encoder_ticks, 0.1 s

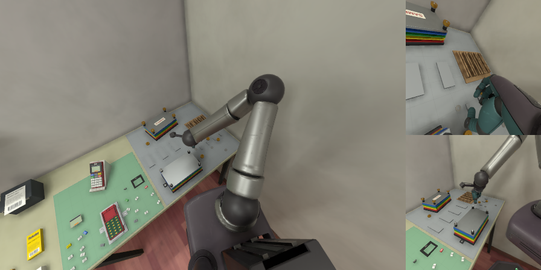R joints 32 51 56 125 69 -59 -53, 480 43 935, 0 0 -100, 88 -48 0, 12, tips 17 28 106, 17 66 108, 7 43 74, -10 40 66, -22 39 60. Torso joints 760. Base. Camera 13 132 1638, 58 -17 -80, -28 -96 0
2414,2630,2680,3467,2831,1374,1445,12,17,28,106,17,66,108,7,43,74,-10,40,66,-22,39,60,760,0,0,2048

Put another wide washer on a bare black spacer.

2375,2739,2606,3442,2713,1340,1528,13,17,28,106,18,66,108,7,43,73,-10,40,65,-21,39,60,760,0,0,2048
